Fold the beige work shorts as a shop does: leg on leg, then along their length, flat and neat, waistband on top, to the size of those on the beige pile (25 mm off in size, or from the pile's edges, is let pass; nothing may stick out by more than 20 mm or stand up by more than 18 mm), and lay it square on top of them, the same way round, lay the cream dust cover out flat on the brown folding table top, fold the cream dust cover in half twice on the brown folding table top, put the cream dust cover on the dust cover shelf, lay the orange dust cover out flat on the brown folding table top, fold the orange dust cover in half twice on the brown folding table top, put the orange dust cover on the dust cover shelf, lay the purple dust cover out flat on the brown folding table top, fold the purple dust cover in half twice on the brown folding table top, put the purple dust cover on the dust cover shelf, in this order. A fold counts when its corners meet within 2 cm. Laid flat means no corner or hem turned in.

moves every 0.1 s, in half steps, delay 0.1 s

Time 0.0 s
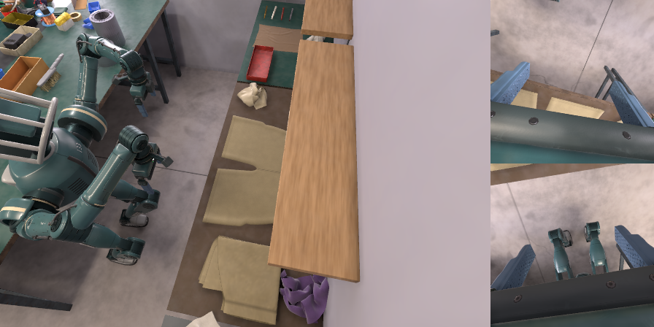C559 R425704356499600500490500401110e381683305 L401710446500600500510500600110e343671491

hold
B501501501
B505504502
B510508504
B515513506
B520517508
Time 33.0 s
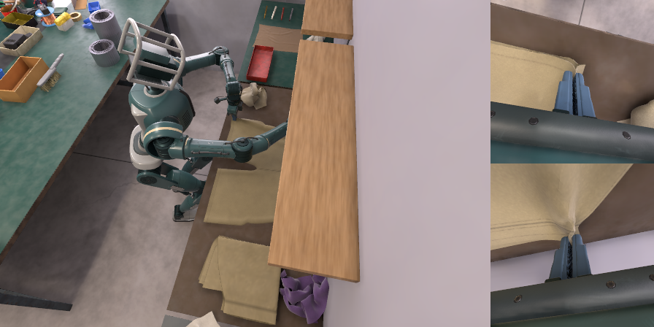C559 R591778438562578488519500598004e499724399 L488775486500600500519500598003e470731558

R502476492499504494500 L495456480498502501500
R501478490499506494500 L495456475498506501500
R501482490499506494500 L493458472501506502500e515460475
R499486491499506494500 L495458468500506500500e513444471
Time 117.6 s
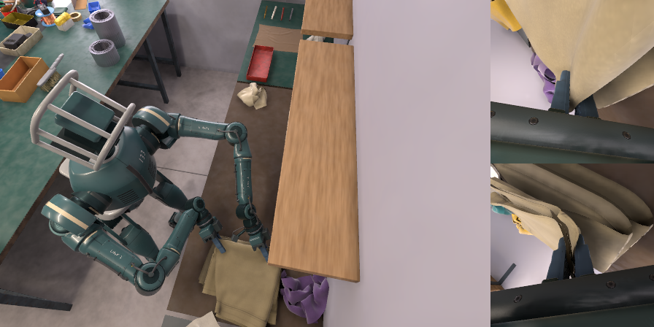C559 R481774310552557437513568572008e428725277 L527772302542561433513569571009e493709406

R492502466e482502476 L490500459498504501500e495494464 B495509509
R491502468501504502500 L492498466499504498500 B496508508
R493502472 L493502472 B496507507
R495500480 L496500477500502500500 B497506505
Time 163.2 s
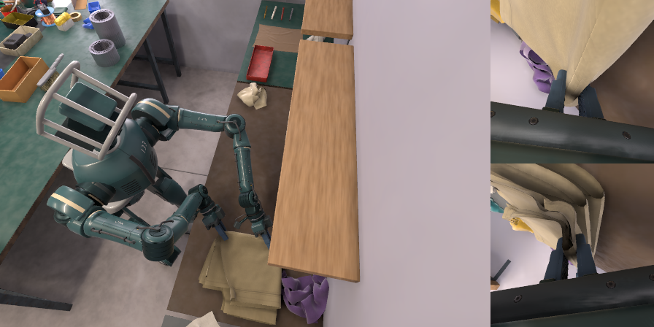C559 R484771322552561440514563576012e438696295 L529771314543565437515563576017e491709418

R496474489523500496500 L496474489521500497500
R496474489523500496500 L496474489523500496500
R496472489522500494500 L496470489523500496500
R494470490520500495500 L496468489522500494500
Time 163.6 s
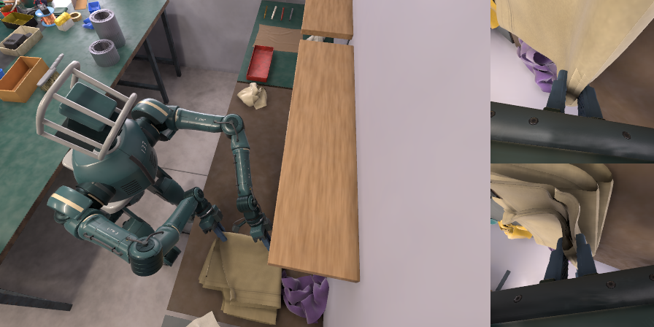C559 R483765320554569451516549586012e432692284 L528765311544574449516549586015e490701409

R494466490521500497500 L496468489520500495500
R491462489521500497500 L494464490521498497500e484466461
R488460486523498496500 L490460490521498497500e482464462
R486456487523498496500 L485454490522498494500e480466458
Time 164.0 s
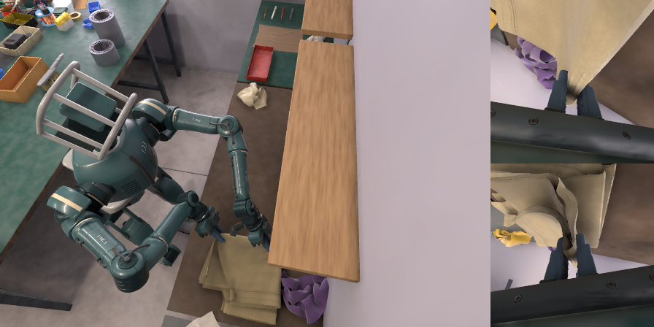C559 R481757317556574463516534593012e423688274 L526757309547580462517534592014e487694401

R484454488521498497500 L482452489522498494500e479470459
R482452489520498495500 L483452491521498497500e477470460
R481450490520498495500 L482452492521496497500
R482448492520498495500e444482463 L481448495520496495500
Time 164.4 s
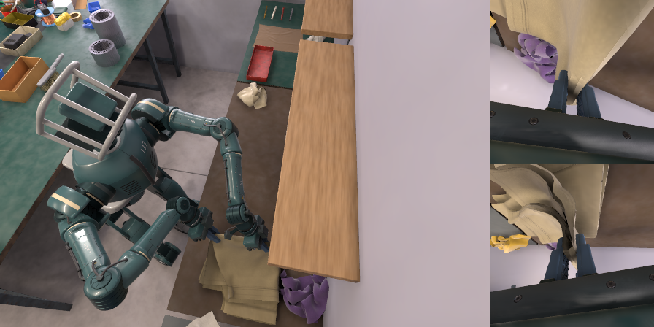C559 R477746315559577477516518597012e412684264 L522747307550583476516518597013e482687393

R483448494519496496500e446482471 L482448501519498496500
R485448497513494499500 L485448506513494499500
R486448499509492499500 L484448509509490499500
R485448497506490499500 L485446511506490499500
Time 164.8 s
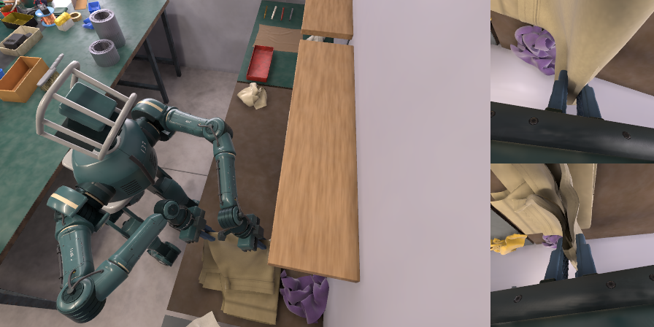C559 R474735314560579488512507599012e401681258 L519735308552585488511507599013e478681388

R486446499504488500500 L485446511504490500500
R484446500504490500500 L485446513504490500500
R486448499504490500500 L487448517504490500500e485468497
R487448501504490500500 L488448519504490500500
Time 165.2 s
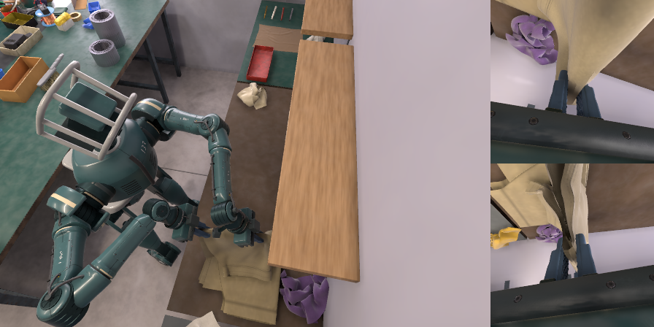C559 R470724314561579496503503600012e393678255 L516724311553585495504504600013e475675388

R487448501504492500500e470482496 L489448520503490498500
R488454503503492501500 L489454520503490498500
R490460503503492501500 L489460518504492500500
R492470502 L491470512
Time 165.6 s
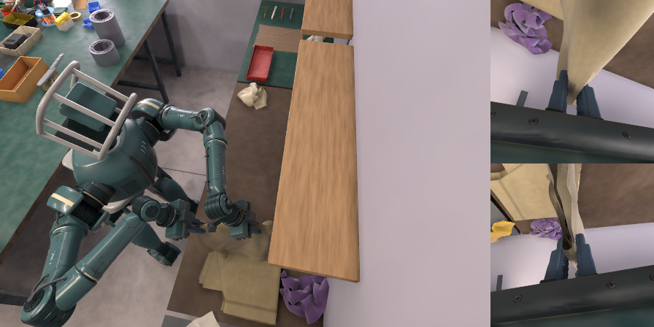C559 R467713314561579502497500600012e388675254 L513713315553585501497500600013e472670389

R494480501502498499500 L496480509502496499500
R497490499502498499500 L499488505
hold
R500500500
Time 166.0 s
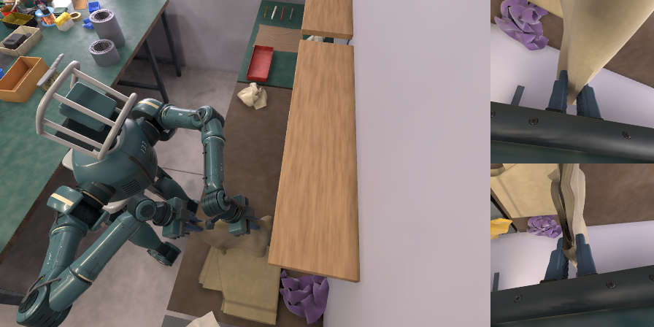C559 R467711314561579503496499600012e387675254 L512711316554584502496500600013e472669389

hold
hold
hold
hold
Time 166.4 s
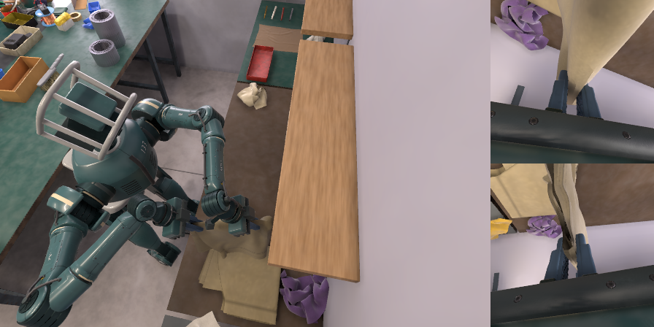C559 R467711314561579503496499600012e387675254 L512711316554584502496500600013e472669389

hold
hold
hold
hold
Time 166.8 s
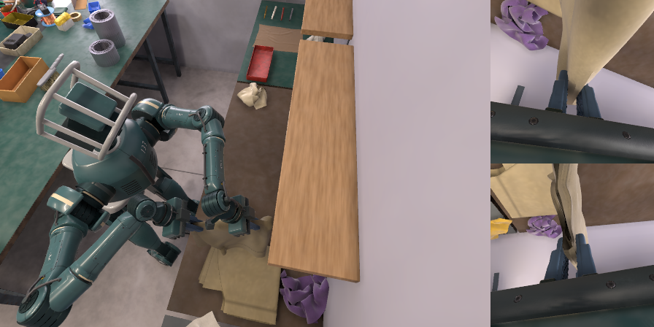C559 R467711314561579503496499600012e387675254 L512711316554584502496500600013e472669389

hold
hold
hold
hold
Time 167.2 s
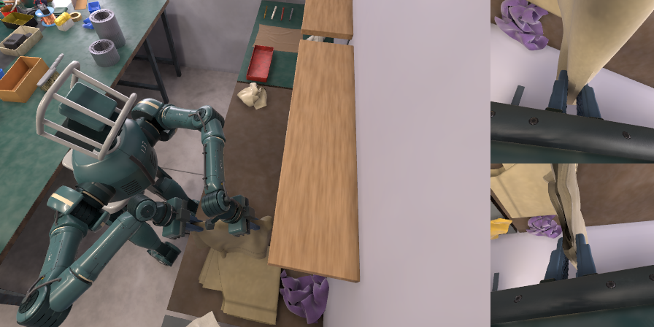C559 R467711314561579503496499600012e387675254 L512711316554584502496500600013e472669389

hold
hold
hold
hold
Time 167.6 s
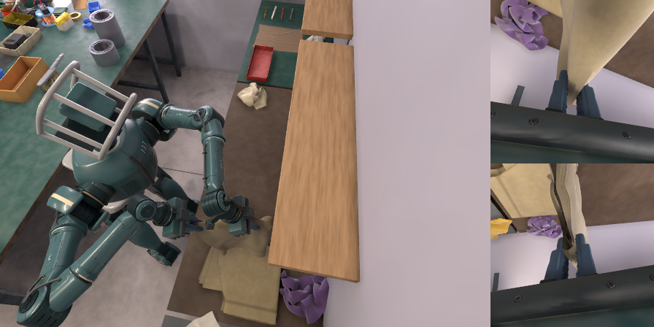C559 R467711314561579503496499600012e387675254 L512711316554584502496500600013e472669389

hold
hold
hold
hold
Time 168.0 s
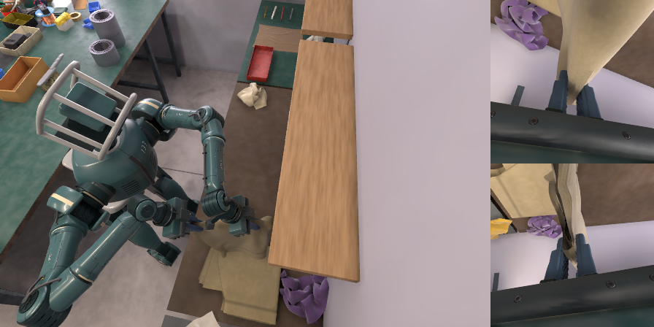C559 R467711314561579503496499600012e387675254 L512711316554584502496500600013e472669389

hold
hold
hold
hold
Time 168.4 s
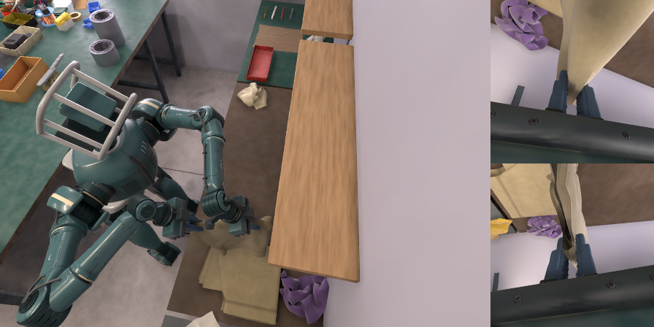C559 R467711314561579503496499600012e387675254 L512711316554584502496500600013e472669389

hold
hold
hold
hold
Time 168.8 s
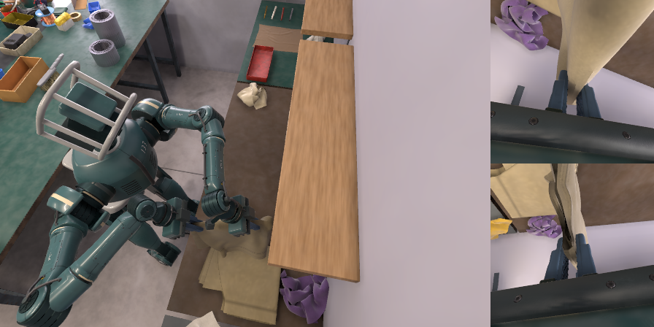C559 R467711314561579503496499600012e387675254 L512711316554584502496500600013e472669389

hold
hold
hold
hold
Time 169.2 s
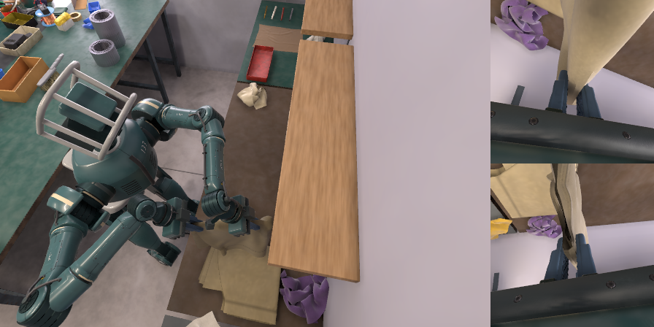C559 R467711314561579503496499600012e387675254 L512711316554584502496500600013e472669389

hold
hold
hold
hold
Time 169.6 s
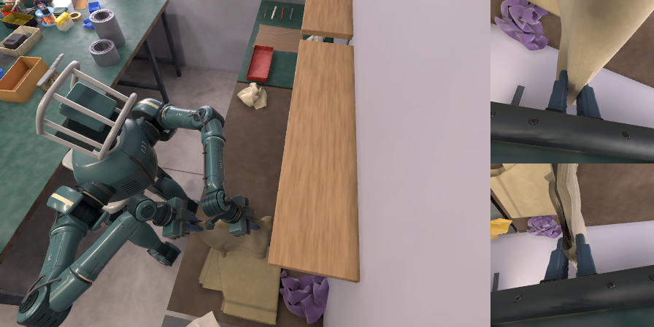C559 R467711314561579503496499600012e387675254 L512711316554584502496500600013e472669389

hold
hold
B500499499
B503495494
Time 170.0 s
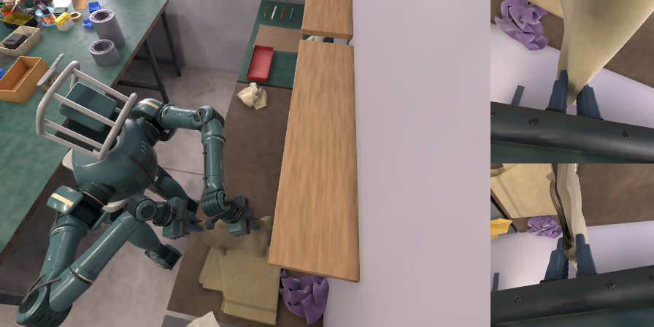C559 R467711314561579503496499600012e387675254 L512711316554584502496500600013e472669389

B507489486
B511481477
B515474470
B517470465
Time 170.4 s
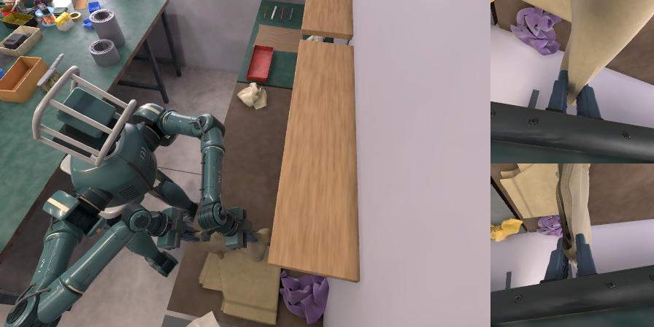C559 R463711300562579499502499600012e380675245 L509711299554584499502500600013e473669374

B519468462
B518468462
B517469463
B515473468
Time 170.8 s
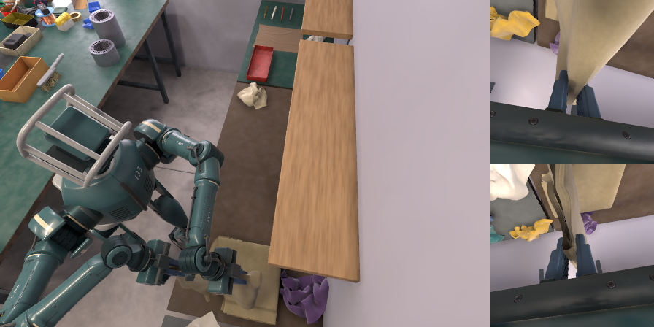C559 R454711274561579492513499599012e365675230 L499711268553584493514500599013e472669347

B512479475
B508486483
B504494492
hold
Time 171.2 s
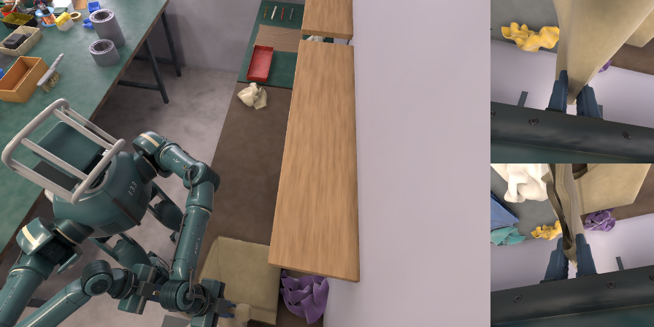C559 R449711262561579489519499598012e357675223 L493711254553584490519500598013e471669334

hold
hold
hold
hold
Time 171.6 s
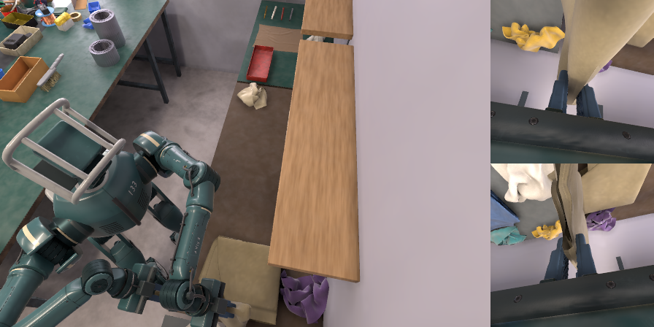C559 R449711263561579489519499598012e357675223 L494711254553584490519500598013e471669335

hold
hold
hold
hold
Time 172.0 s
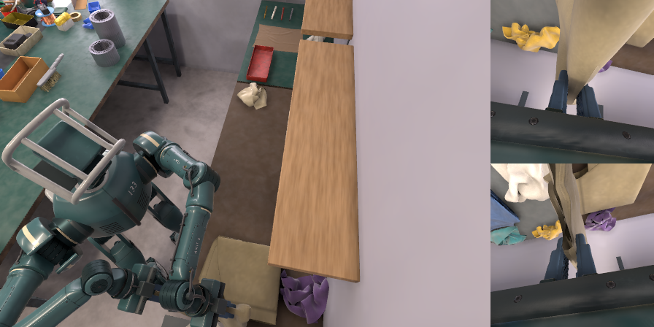C559 R449711263561579489519499598012e357675223 L494711254553584490519500598013e471669335

hold
hold
hold
hold
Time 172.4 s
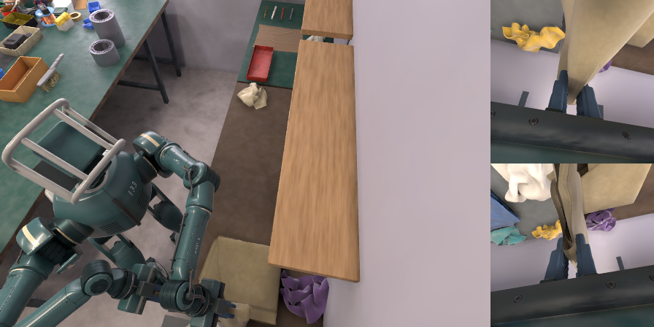C559 R449711263561579489519499598012e357675223 L494711254553584490519500598013e471669335

hold
hold
hold
hold
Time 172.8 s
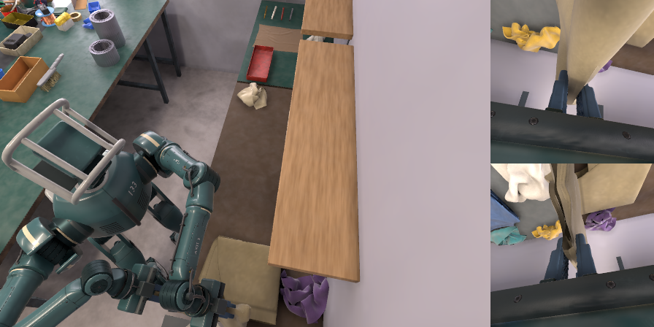C559 R449711263561579489519499598012e357675223 L494711254553584490519500598013e471669335

hold
hold
hold
hold
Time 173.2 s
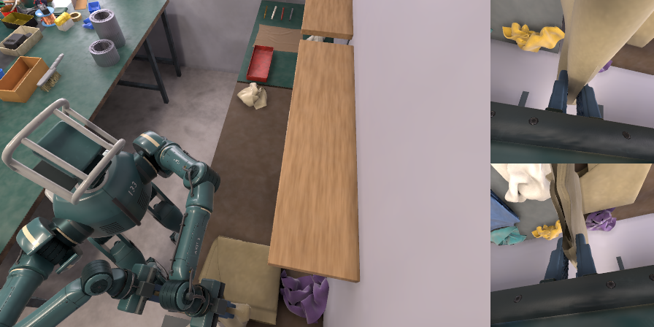C559 R449711263561579489519499598012e357675223 L494711254553584490519500598013e471669335

hold
hold
hold
hold
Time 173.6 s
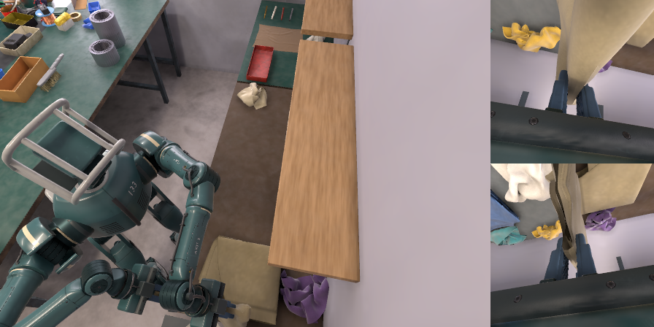C559 R449711263561579489519499598012e357675223 L494711254553584490519500598013e471669335

hold
hold
hold
hold
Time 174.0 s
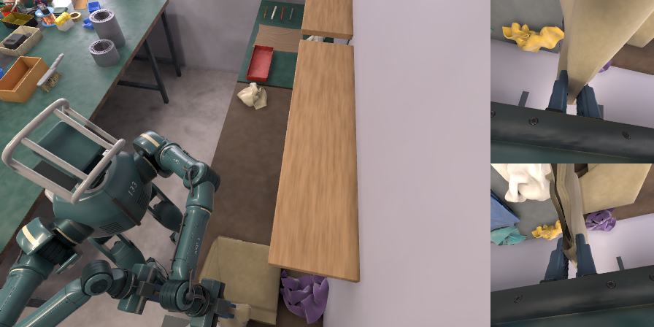C559 R449711263561579489519499598012e357675223 L494711254553584490519500598013e471669335

hold
hold
hold
hold
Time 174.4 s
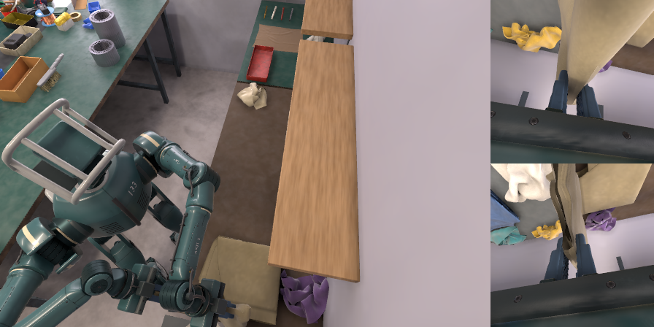C559 R449711263561579489519499598012e357675223 L494711254553584490519500598013e471669335

hold
hold
hold
hold
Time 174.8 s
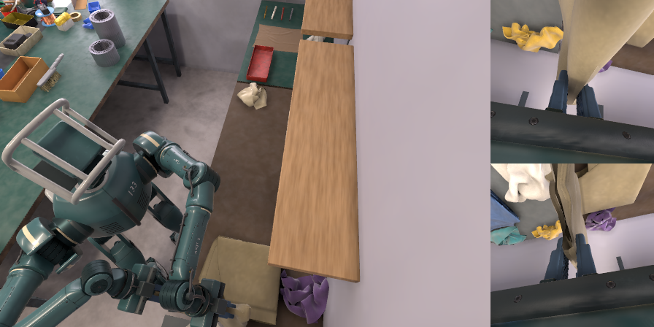C559 R449711263561579489519499598012e357675223 L494711254553584490519500598013e471669335

hold
hold
hold
hold
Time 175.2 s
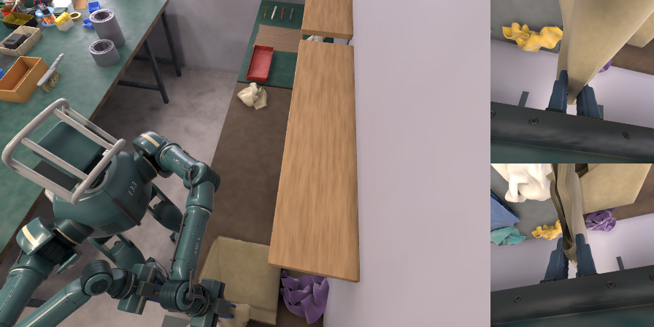C559 R449711263561579489519499598012e357675223 L494711254553584490519500598013e471669335

hold
hold
hold
hold
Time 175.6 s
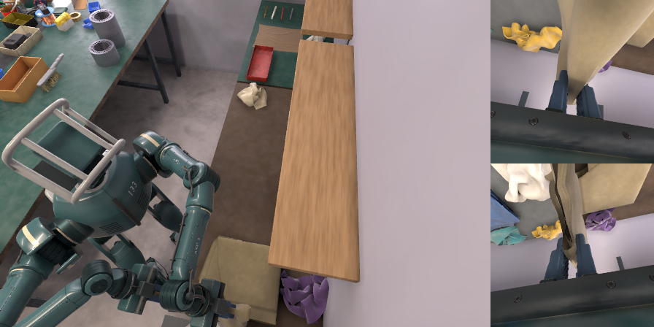C559 R449711263561579489519499598012e357675223 L494711254553584490519500598013e471669335

hold
hold
hold
hold
R510500497 L511500498
